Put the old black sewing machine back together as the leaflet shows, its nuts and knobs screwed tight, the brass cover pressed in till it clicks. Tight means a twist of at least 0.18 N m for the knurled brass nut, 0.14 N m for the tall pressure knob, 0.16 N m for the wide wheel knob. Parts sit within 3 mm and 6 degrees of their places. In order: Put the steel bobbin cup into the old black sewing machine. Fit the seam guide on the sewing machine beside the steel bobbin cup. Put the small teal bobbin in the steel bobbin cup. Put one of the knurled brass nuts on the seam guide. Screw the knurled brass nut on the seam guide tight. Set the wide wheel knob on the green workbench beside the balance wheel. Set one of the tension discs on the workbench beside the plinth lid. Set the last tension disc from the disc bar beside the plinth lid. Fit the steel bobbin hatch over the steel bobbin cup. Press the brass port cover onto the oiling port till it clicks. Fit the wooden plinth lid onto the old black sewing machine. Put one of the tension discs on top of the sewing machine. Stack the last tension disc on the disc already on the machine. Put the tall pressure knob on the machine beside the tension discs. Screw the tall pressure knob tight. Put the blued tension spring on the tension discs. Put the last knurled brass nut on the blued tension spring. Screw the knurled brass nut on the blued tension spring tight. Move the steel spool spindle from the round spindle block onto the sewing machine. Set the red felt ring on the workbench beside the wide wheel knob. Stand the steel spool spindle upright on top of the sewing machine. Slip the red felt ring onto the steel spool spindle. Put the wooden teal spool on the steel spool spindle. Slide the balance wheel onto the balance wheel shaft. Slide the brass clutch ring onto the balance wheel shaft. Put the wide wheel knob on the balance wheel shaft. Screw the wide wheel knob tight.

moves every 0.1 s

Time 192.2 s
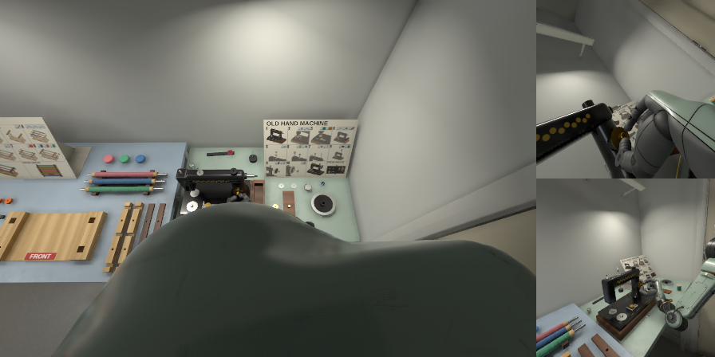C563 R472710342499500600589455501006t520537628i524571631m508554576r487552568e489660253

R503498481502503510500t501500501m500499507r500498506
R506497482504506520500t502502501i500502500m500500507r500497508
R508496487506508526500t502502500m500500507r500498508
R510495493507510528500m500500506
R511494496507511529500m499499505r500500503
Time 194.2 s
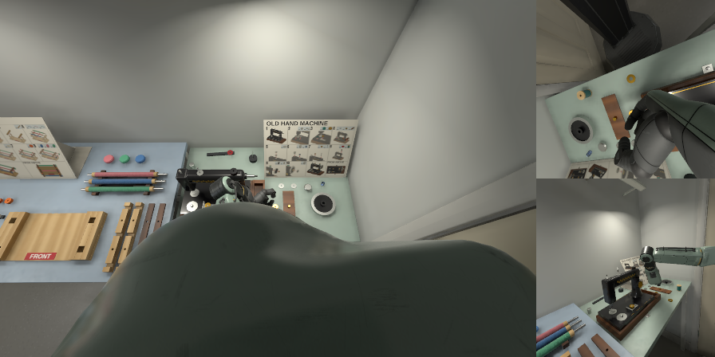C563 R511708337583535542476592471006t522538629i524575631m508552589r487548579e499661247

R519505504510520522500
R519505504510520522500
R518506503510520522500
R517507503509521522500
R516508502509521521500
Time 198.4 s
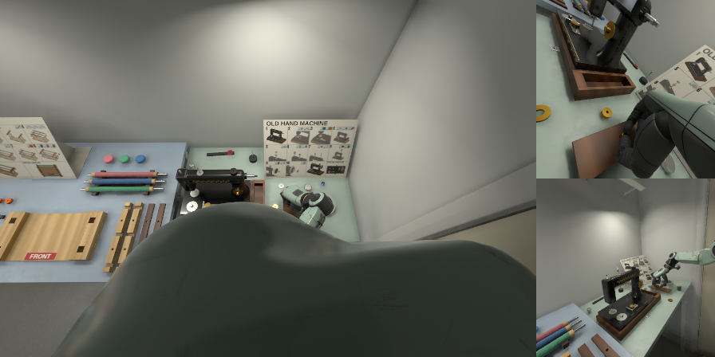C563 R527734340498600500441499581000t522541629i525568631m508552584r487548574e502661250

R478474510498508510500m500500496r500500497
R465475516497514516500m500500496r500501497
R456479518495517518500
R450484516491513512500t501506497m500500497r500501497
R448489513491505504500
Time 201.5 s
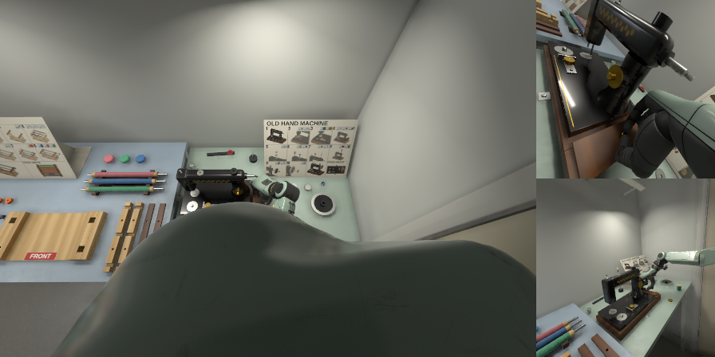C563 R493729349492600499440497580000t523542629i525569631m508554575r487552568e500661245

R498503500500500494500
hold
hold
R501501500500501500500t500502499i500497498
Rt501500500i500499500
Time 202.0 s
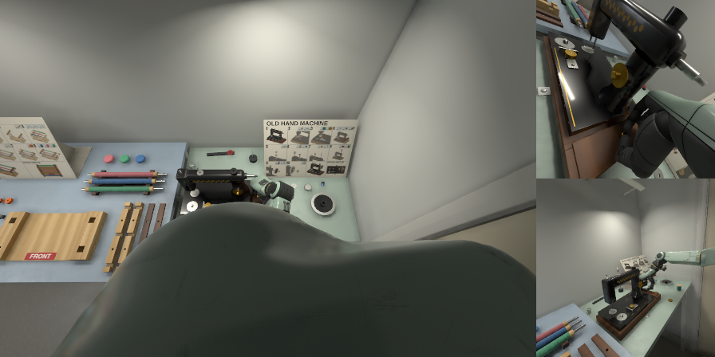C563 R492730349498600499441500581000t523542629i525569631m508554575r487552568e499661244

R500500500t500499500i500501500
R500499500
R501495500500500501500t500498500i500502500
R503490501499502504500t499496500i499505500m500499505r500498504
R509491503497506511500t500493500i499508500m500499507r500499506
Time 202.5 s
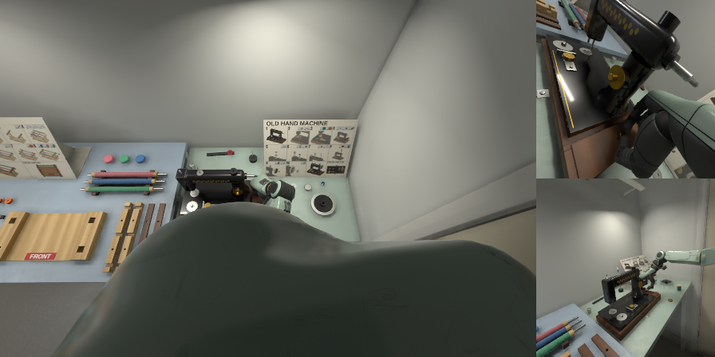C563 R492728349497600499441499581002t523540629i525570631m508554576r487552568e499661244

R516494506495512517500t500491500i499509499m500501508r500499506
R523496508492519516500t500493500i499508499m500500507r500499506
R528495509490524511500m500500506r500498505
R529496509489527504500m500499504r500499504
R528498510489529498500m500500503r500499502
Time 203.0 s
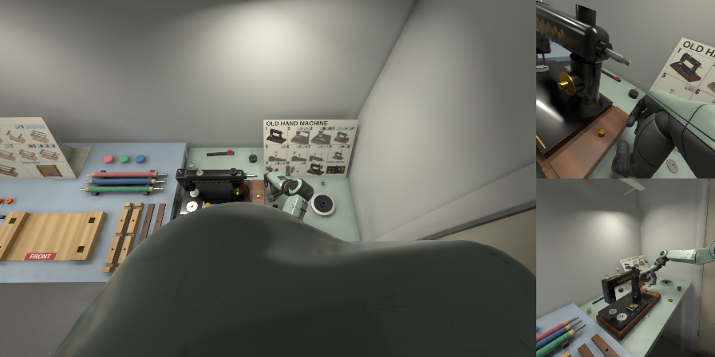C563 R504725352470595491477502597018t523530629i523582630m508553588r487549578e501661250

R527500510490529493500
R527501511491529491500r500500501
R528502513493529490500
R528503514494529488500
R529505515496529488500
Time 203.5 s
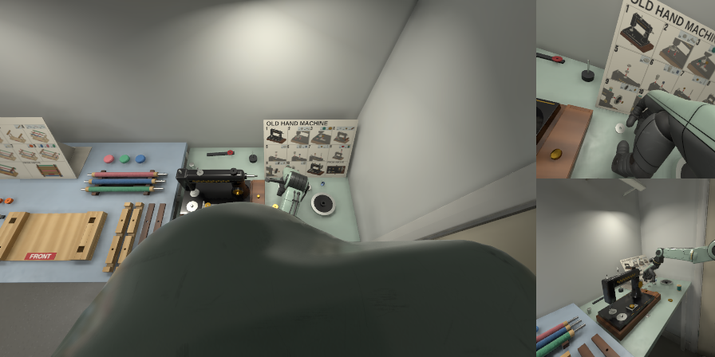C563 R520726359478597490533517593018t523530629i523582630m508553590r487549580e502661253

R529506516499528487500
R528512516502526486500
R526516516504522486500
R518520511504515489500
R509523507504507492500
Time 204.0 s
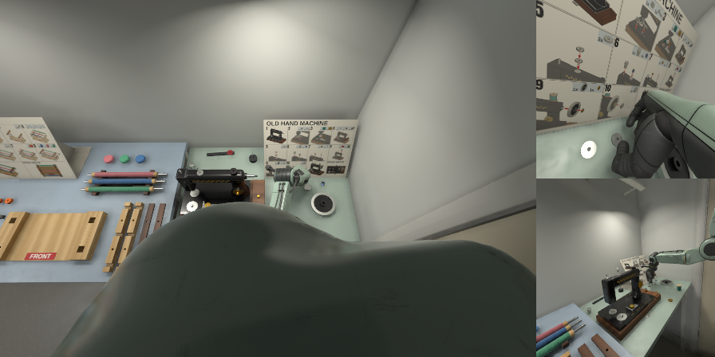C563 R535733367496600498572504569018t523530629i523582630m508553590r487549580e502660261

R503519503
R500511501
R499505500
hold
hold
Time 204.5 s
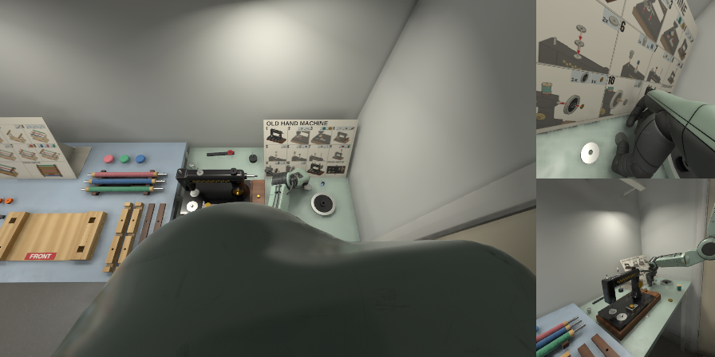C563 R536739368500600500574500568018t523530629i523582630m508553590r487549580e502659262

hold
hold
R499504499
R499509499
R499509499
R500506500
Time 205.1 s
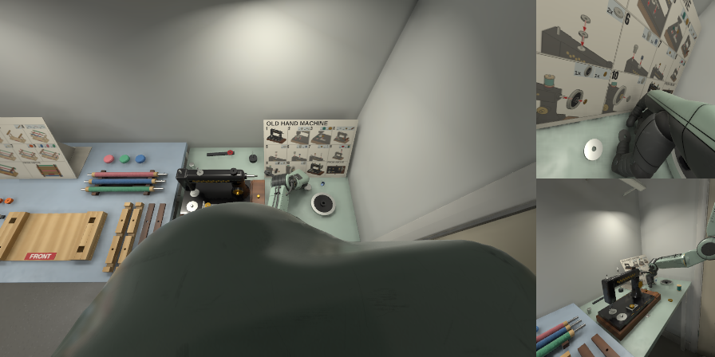C563 R536743368500600500573500568018t523530629i523582630m508553590r487549580e502659263

R500504500
hold
hold
Rt500502500i500498500
Rt499505500i500495500
hold
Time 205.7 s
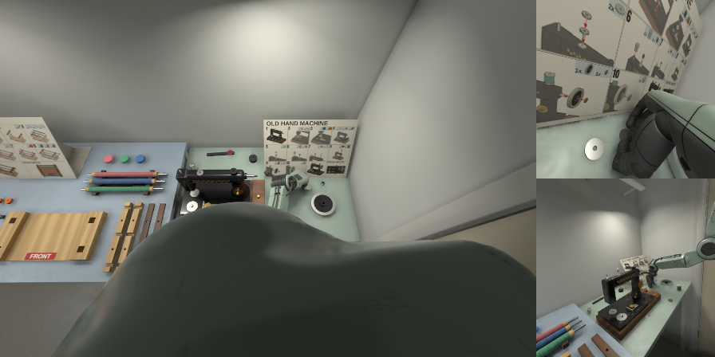C563 R536743368500600500573500568013t522533629i523579630m508553590r487549580e502659263

Rt500503500i501495500
Ri500495500
Rt500501500i500495500
Rt500499500i500499500
Rt500501499i500498499m500500499r500500499
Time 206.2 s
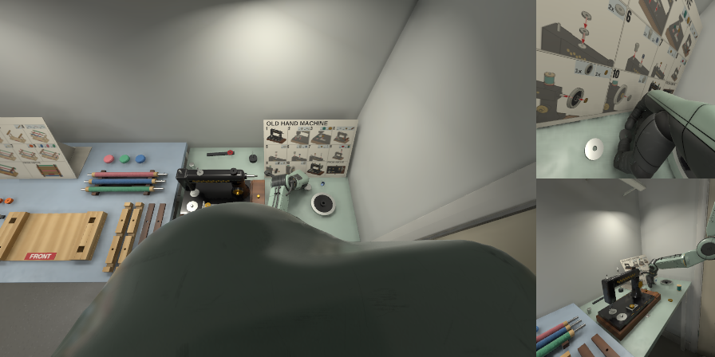C563 R536743368500600500573500568010t522535629i524574631m508553590r487549580e502659263

Rt501504498i501496498m500499496r500500496
Rt501507497i501494497
R500499500t501506497m500500496r500500496
R500493500t500508497i501492497m500500496r500500497
R499485501m500500496r500500497
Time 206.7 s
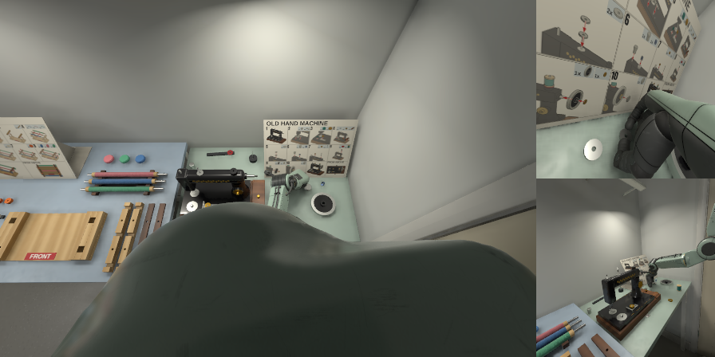C563 R536741368500600501573500568009t522535629i524575631m508552583r487549574e502659263

R494474503499502499500m500500496r500500497
R486466507499503498500m500500496r500501497
R475461512500501496500
R467459514502499495500t501508496m500500497r500501497
R461460514503498495500
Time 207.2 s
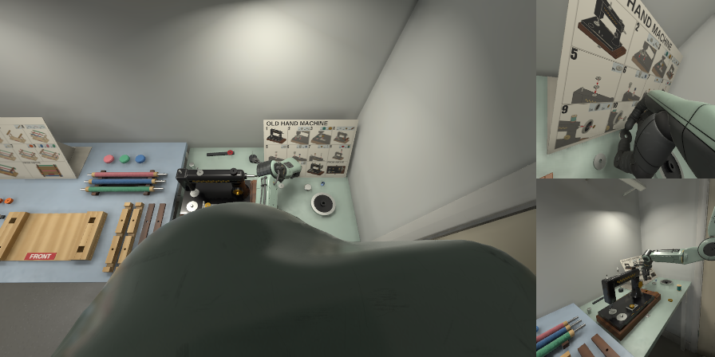C563 R524721373507600502574493567009t522535629i524575631m508552578r487550569e500659262

R458462513504498497500m500501498r500501498
R456464511503499502500
R455466509502502507500m500502499r500502499
R454468507502503510500
R454469504501504512500
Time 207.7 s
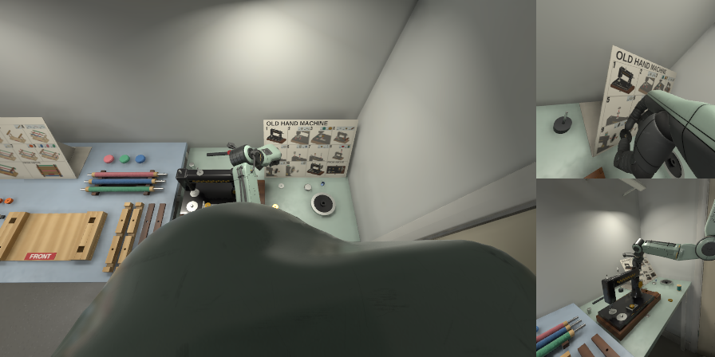C563 R499702378498600508576496564010t522535629i524575631m508554576r487552568e496659266

R453468502502503512500
R453469499503500511500
R453469495504497510500
R453469492505494508500
R454470488504489505500
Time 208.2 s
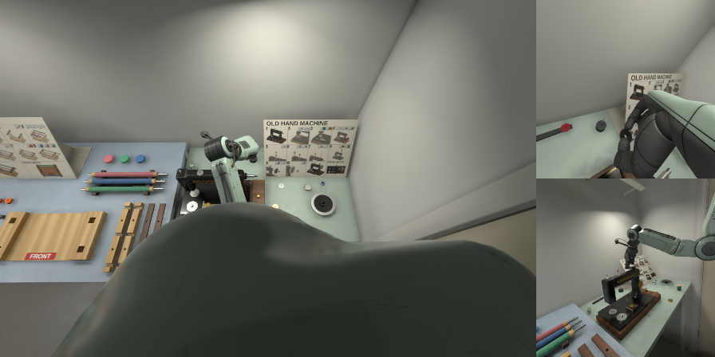C563 R475686376482597514575504566010t522535629i524575631m508554576r487552568e492658267

R454471484503485503500
R454471480501480500500
R455472477500476496500
R457475476499473492500
R460478476498472490500
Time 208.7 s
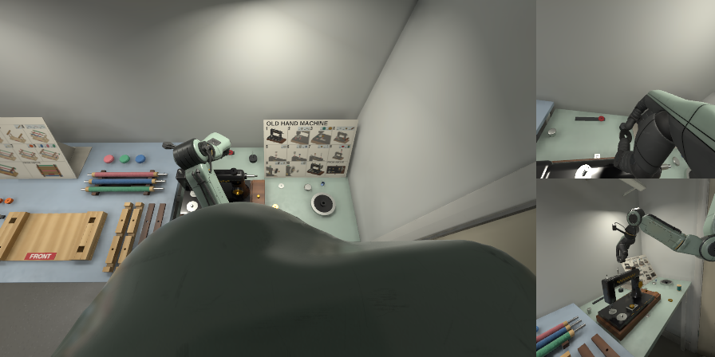C563 R449670363484598508539499592010t522535629i524575631m508554576r487552568e488658265

R462484477497472489500
R466492478496475488500
R474503483496481491500
R484513490497488494500
R493514495
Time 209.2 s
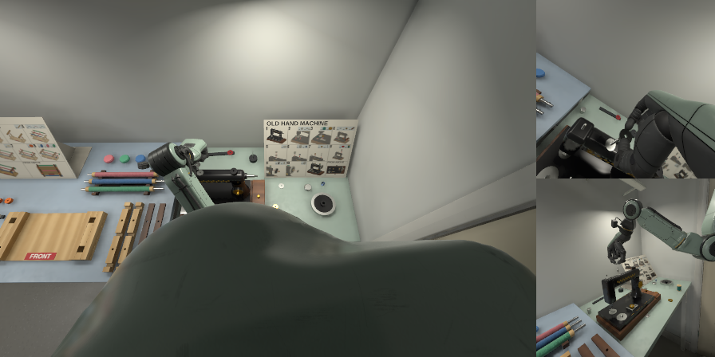C563 R436670354500600500505500600010t522535629i524575631m508554576r487552568e484658265

R498509498
R500504500500499500500
R500501500
hold
hold
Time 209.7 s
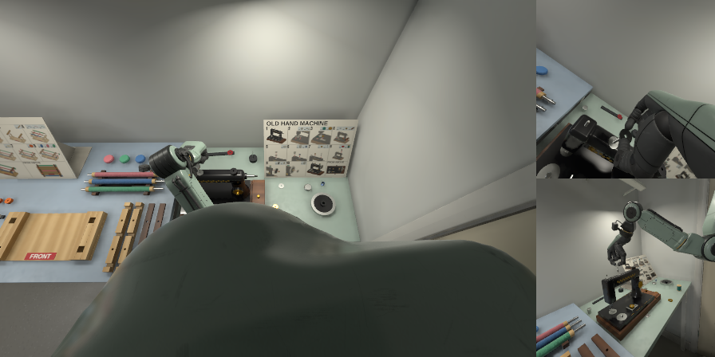C563 R436672353500600500504500600010t522535629i524575631m508554576r487552568e484658264

hold
R500500500500500501500
R500502501501500503500
R500504501501500505500
R500505501501500504500
R501505500
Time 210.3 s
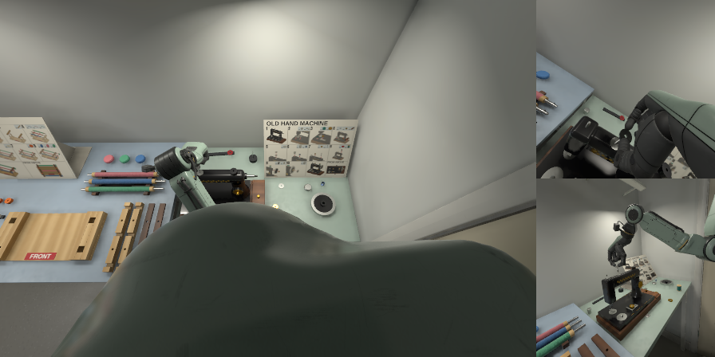C563 R435673354495600501504499600010t522535629i524575631m508554576r487552568e486659263

R500505500
R500506500
R500506500
R500505500
R500505500
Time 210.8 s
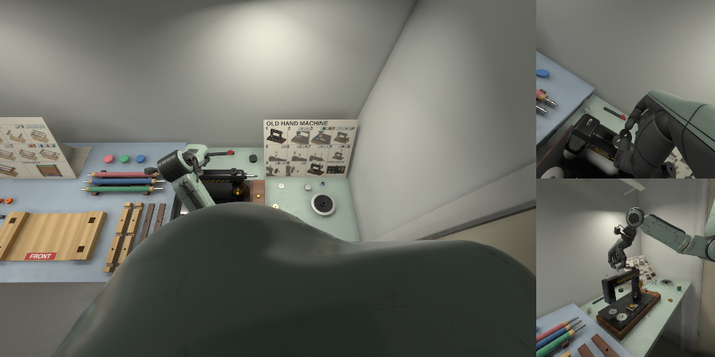C563 R435676354495600501504499600010t522535629i524575631m508554576r487552568e487659261

R500505500
R500505500
R500506500
R500506500
R500505500
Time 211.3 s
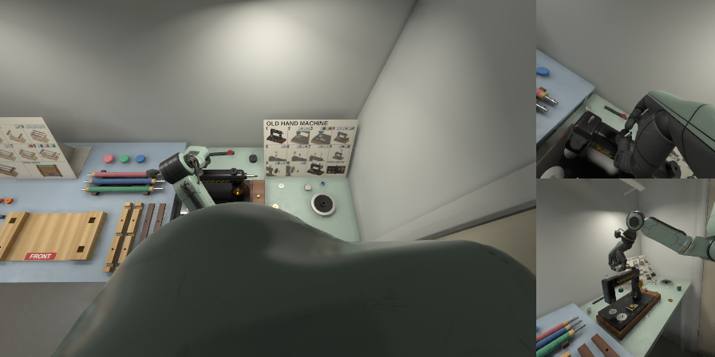C563 R435679354495600501504499600010t522535629i524575631m508554576r487552568e488659260

R500505500
R500506500
R500506500
R500505500
R500505500
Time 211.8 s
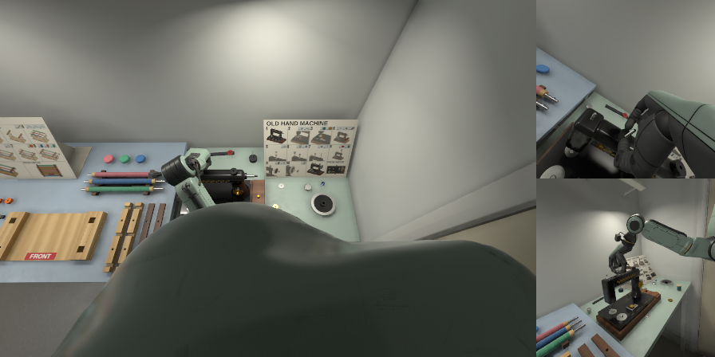C563 R435683354495600501504499600010t522535629i524575631m508554576r487552568e489659259

R500505500t501507497i502491495
hold
hold
R500500500500501500500t501505498i501494497
Rt500502499i500498499
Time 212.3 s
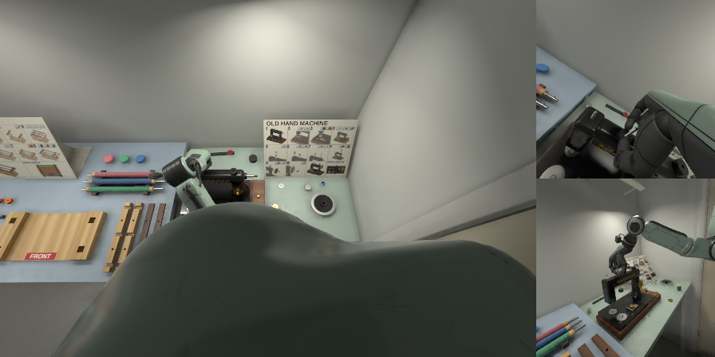C563 R435684354495600501504499600010t522535629i524574631m508554576r487552568e489659259

Rt499500500i500501500
R500498500t500499500
R500491500t500498500i500501500
R500482501500499500500t500497500i499504500m500499503r500499503
R502473501500498499500t500495500i499507500m500499507r500498506
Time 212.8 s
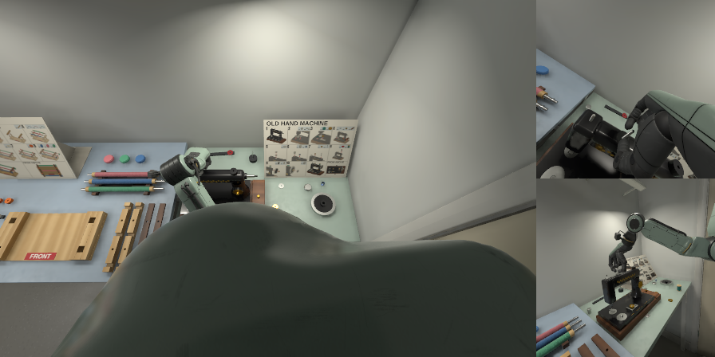C563 R435680354495600501504499600013t522533629i524576631m508554577r487552568e488659260

R507468501499496497500t500497500m500500507r500499506
R518475504496488493500t500499500m500500507r500499506
R529485508494479489500m500499506r500499505
R536494510494475487500m500499505r500498505
R538501511493474486500
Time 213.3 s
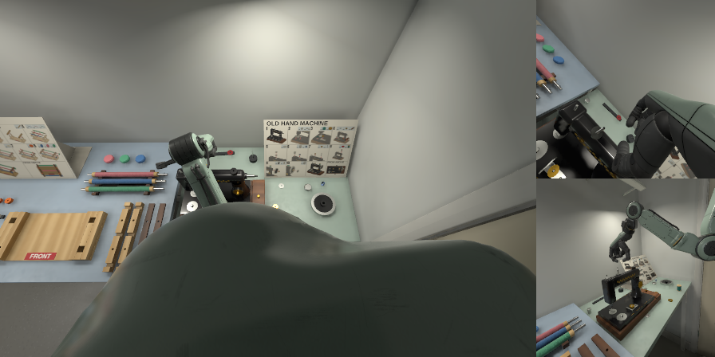C563 R448669357511599495476507597018t522530629i523582631m508553588r487549578e487657268

R539508512493473487500
R539512512493472488500m500500501
R540517512493471490500
R543522514493471492500
R546528513494472495500
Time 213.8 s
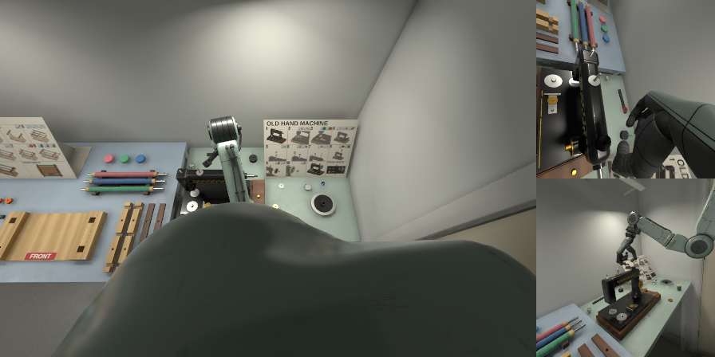C563 R471677364534594495434528569018t522530629i523582631m508553590r487548580e492656277

R547534511495474499500
R546538509495477504500
R544540506495480507500
R543542504496483509500
R541544501497486511500
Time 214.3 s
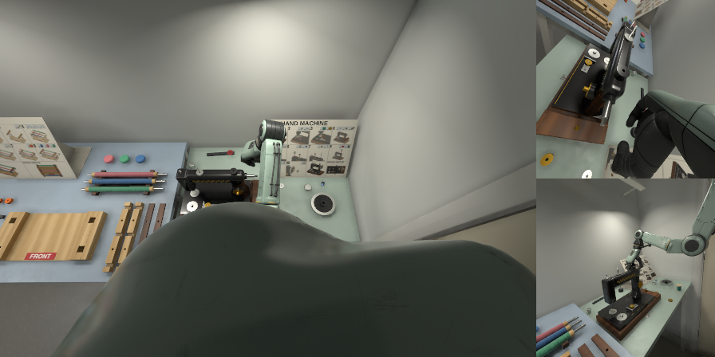C563 R496698369527596499409526533018t522530629i523582631m508553590r487548580e502654281

R538542500498489511500
R533538500499491510500
R528536499499492509500
R523533499500493507500
R518529500500495505500
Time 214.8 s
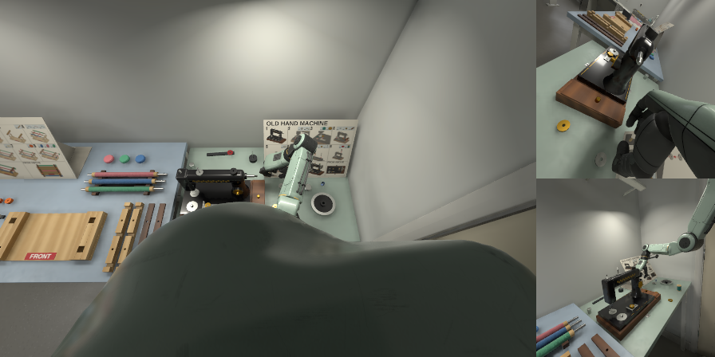C563 R512720369508600499401508515018t522530629i523582631m508553590r487548580e513650288

R515527499500497505500
R514527499501497505500
R512527499501497503500
R508527500
R504523500500500501500
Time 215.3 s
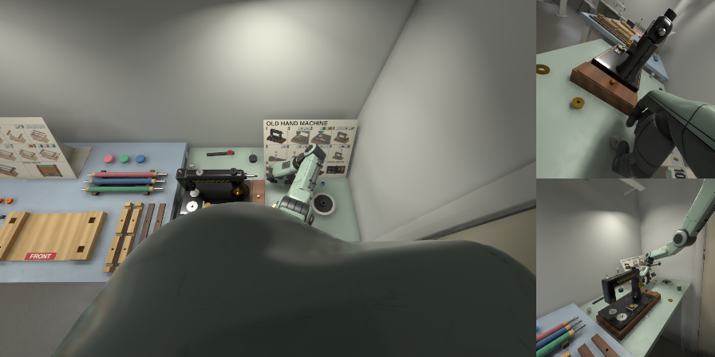C563 R519734368500600500400500510018t522530629i523582631m508553590r487548580e520644297

R501514500
R500507500
hold
hold
hold
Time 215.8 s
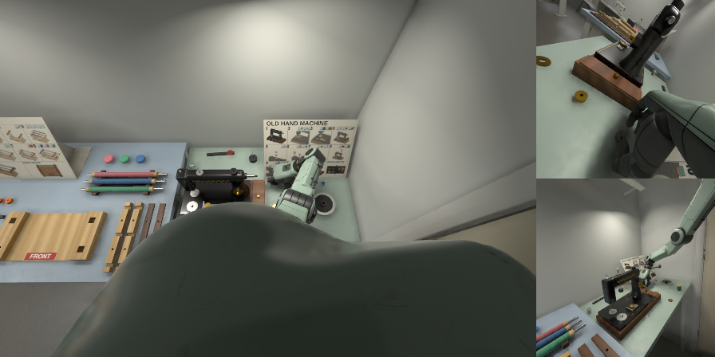C563 R519739368500600500401500510018t522530629i523582631m508553590r487548580e522641301

hold
hold
R499504499500499499500
R499508498
R499509499501499500500
R500507500
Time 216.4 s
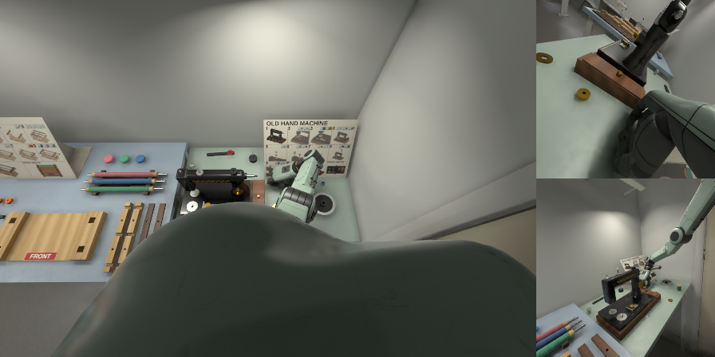C563 R519742368500600500400500509018t522530629i523582631m508553590r487548580e522640302

hold
hold
hold
Rt500502500i500498500
Rt500505500i500495500
Ri500495500
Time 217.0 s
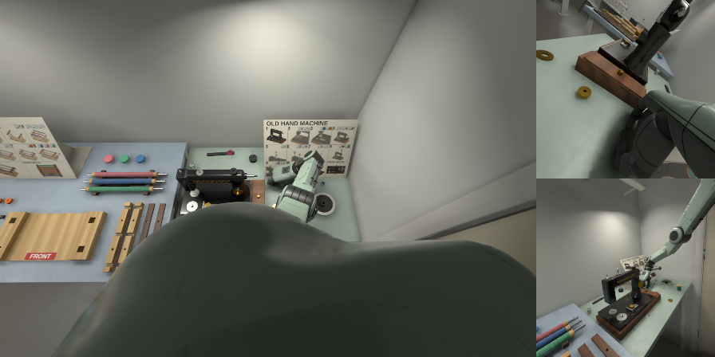C563 R519743368500600501400500509015t522533629i523580631m508553590r487548580e523640303

Ri501495500
Ri501495500
Rt500502500i500498500
Rt500500499i500498499m500500499
Rt501503497i501496497m500500496r500500497
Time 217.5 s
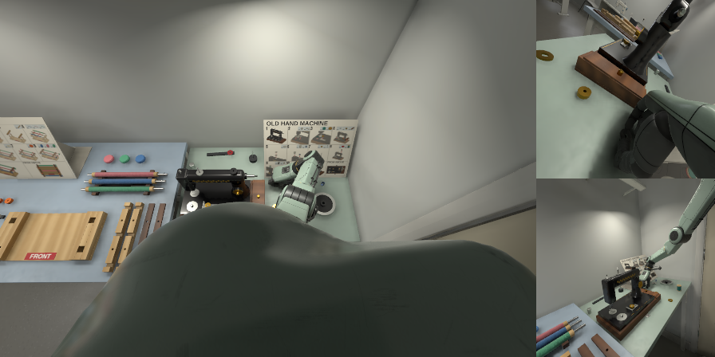C563 R519743368500600501400500509010t522535630i524576631m508553589r487548580e523640303

R500499500t501506496i501493496r500500496
R500493500t501506497i501494497m500500496
R499485500t500507497i501492497m500500496r500500497
R495476501m500500496r500500497
R491470501499500501500m500500496r500500497
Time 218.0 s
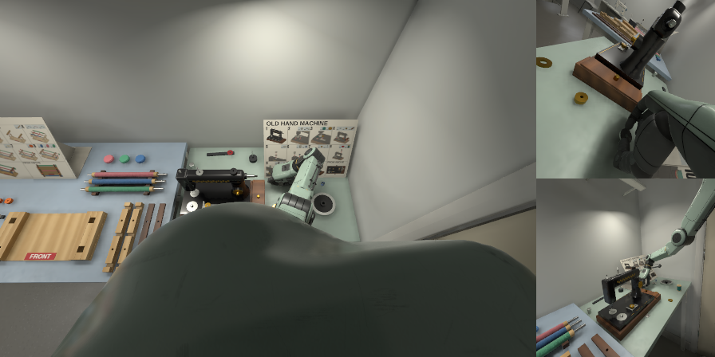C563 R518737368500600501400500509010t522535629i523576631m508553582r487548574e520644297

R484464502m500500496r500501497
R474459504499499501500t501507497m500500496r500501497
R466457505498497501500
R460456505498497500500m500501497r500501497
R457457505499497500500
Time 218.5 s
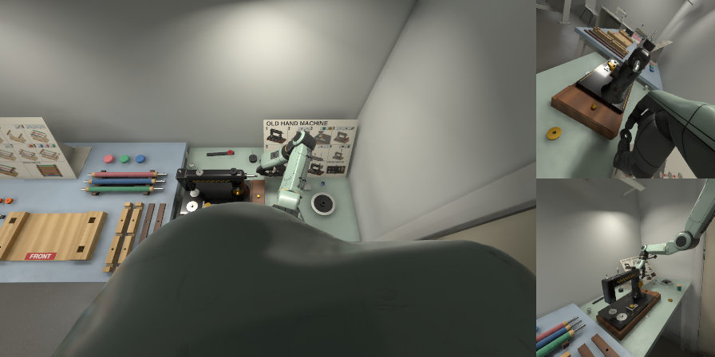C563 R503714370500600499400500506010t522535629i523576631m508553577r487550570e512649291

R456459504499496500500
R456460503501496499500r499502499
R455460502503496499500
R454461500504496500500
R454462498506495500500
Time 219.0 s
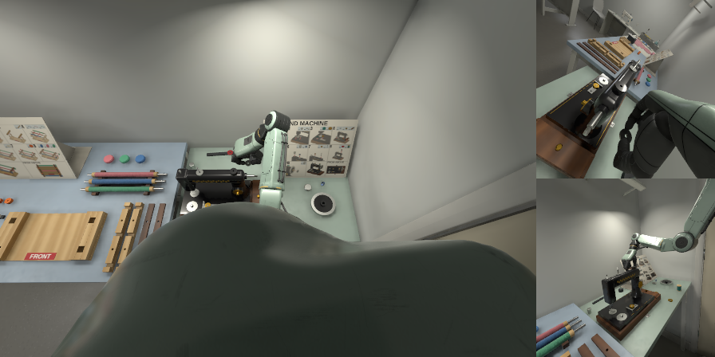C563 R479692371502600503400502499011t522535629i523576631m508554576r486552568e502650291

R454463493506495499500
R454464489504497500500
R454466485501500501500
R454469480498503501500
R454473477496505501500
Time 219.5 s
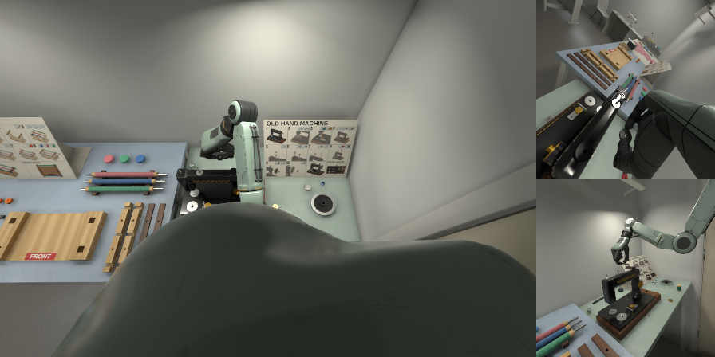C563 R453672364503600509400503496011t522535629i523576631m508554576r486552568e493651289

R455480475495505502500
R460491477494505503500
R472506484495504503500
R485514491497502502500
R494512497
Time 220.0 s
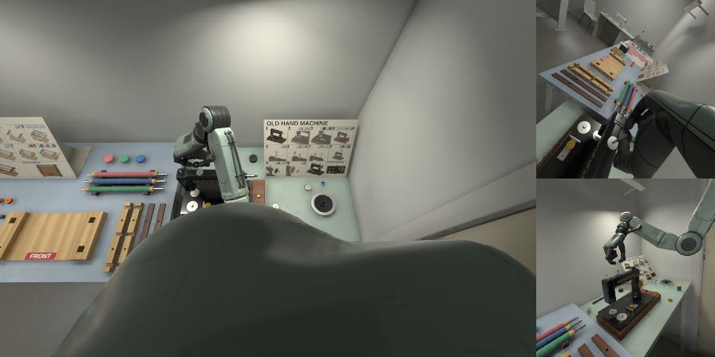C563 R435670353501600500400501504011t522535629i523576631m508554576r486552568e488652284

R500507500499500501500
R501504500
hold
hold
hold
hold
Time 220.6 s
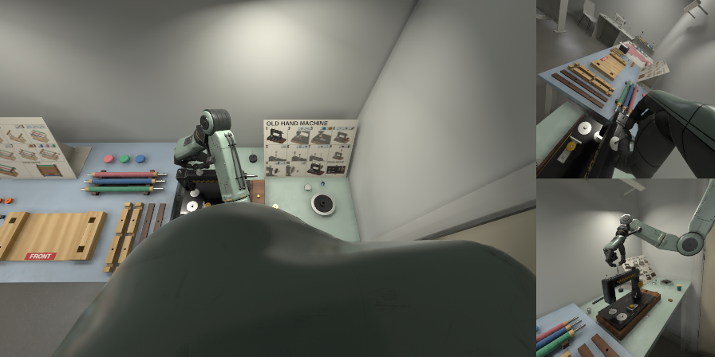C563 R435672353500600500400500504011t522535629i523576631m508554576r486552568e488653284

R500500501501500500500
R501502501502500501500
R501504501502500501500
R501505500
R500506500
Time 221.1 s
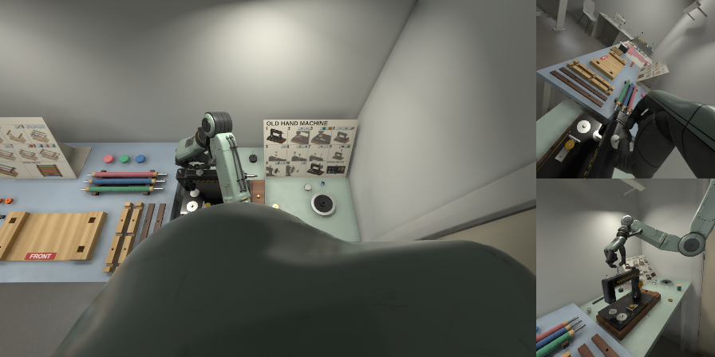C563 R435674354499600502400499504011t522535629i523576631m508554576r486552568e488653282

R500506500
R500505500
R500505500
R500505500
R500505500
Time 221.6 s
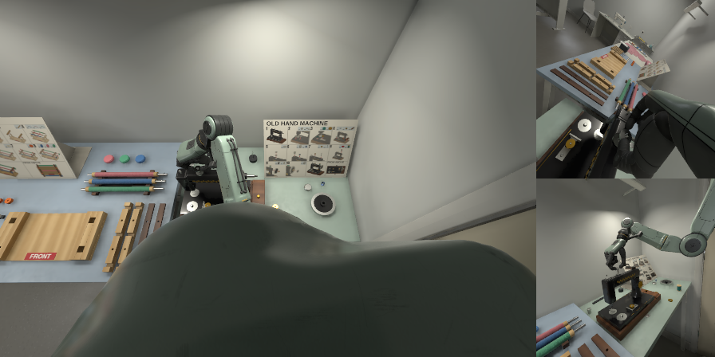C563 R435677354499600502400499504011t522535629i523576631m508554576r486552568e489654281

R500506500
R500506500
R500505500
R500505500
R500505500
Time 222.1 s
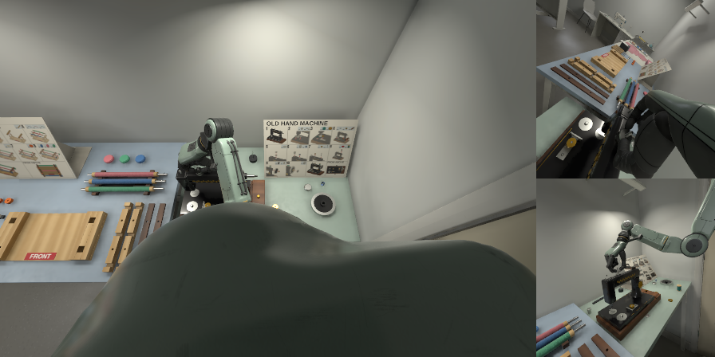C563 R435680354499600502400499504011t522535629i523576631m508554576r486552568e489654280

R500505500
R500505500
R500506500
R500505500
hold
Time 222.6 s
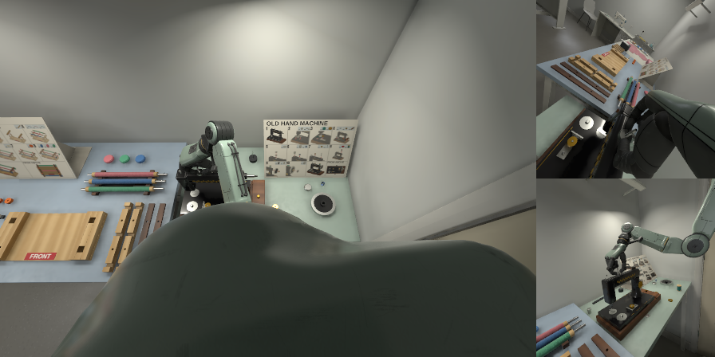C563 R435683354499600502400499504011t522535629i523576631m508554576r486552568e489655279

hold
Rt500506497i501493497
R500500500500501500500t500502499i500497499
R500499500t500499500i500501500
R500497500500500500500
R500491500500499500500t500499500
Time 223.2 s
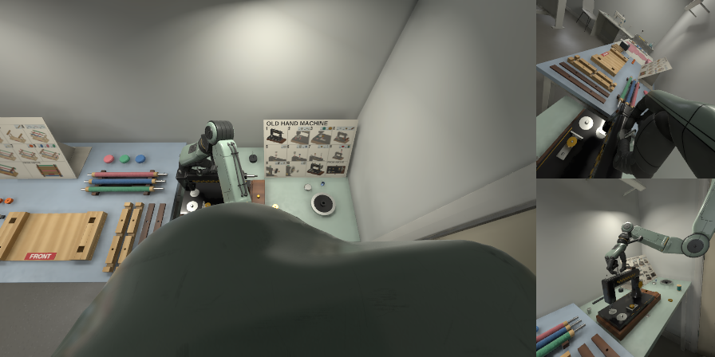C563 R435682354499600502400499504012t522534629i523576631m508554576r486552568e489655279

R500483500t500497500i499504500m500499505r500498504
R500472503501501500500t500496500i499506500m500498508r500499506
R502467509501504500500t500498500m500498509r501499506
R508477522497514498500i500502500m500500507r501499506
R515492534492524496500m500501505r500498505
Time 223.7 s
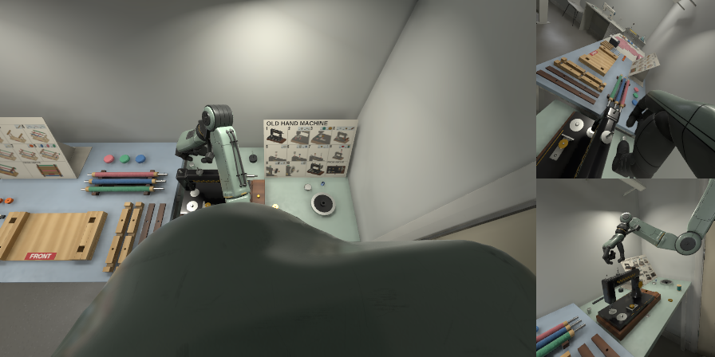C563 R437669361501600499402502519017t522531629i523582631m508552587r487550576e488652286

R518503537489528494500m500501503r500498504
R519510535488529493500m500500502r500499503
R518513532488530492500
R517513531489530492500m500500501
R516512532490529492500
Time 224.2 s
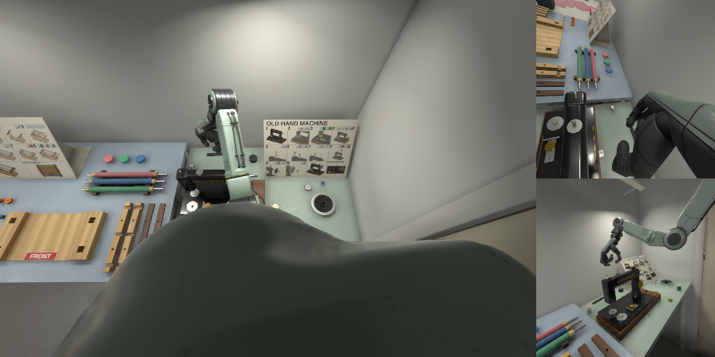C563 R447674378507596473428524566017t522531629i523582631m508552589r487548580e487645298

R515512531491528492500
R512511526493523493500
R509508519495517494500
R505504511497511496500
R502502505499506498500
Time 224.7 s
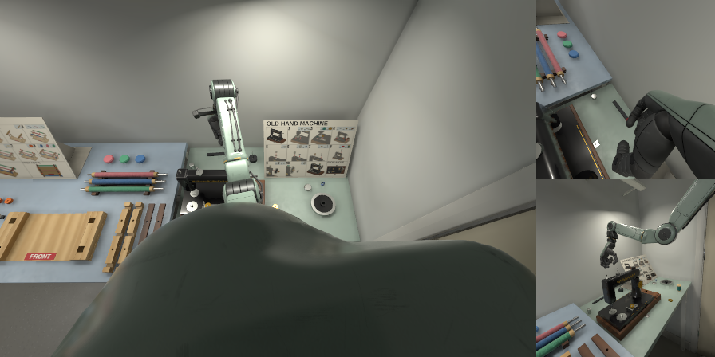C563 R452678388505591459457539582017t522531629i523582631m508552590r487548580e485638308

R501501502500502499500
hold
hold
hold
B500500501
B500500508
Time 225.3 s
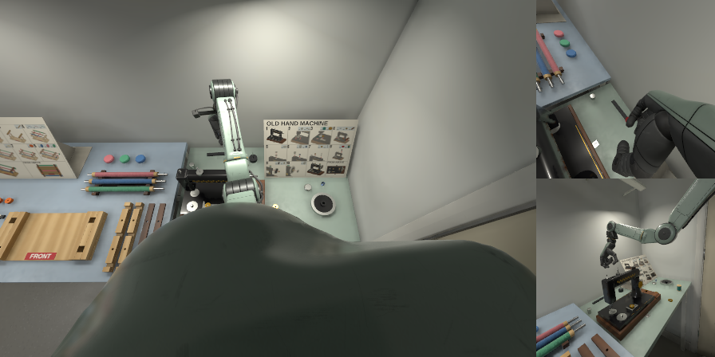C563 R453679389505591459458539582017t522531629i523582631m508552590r487548580e485638308

B500500521
R498500499 B500500536
B500500546
B500500551
R499500500 B500500552
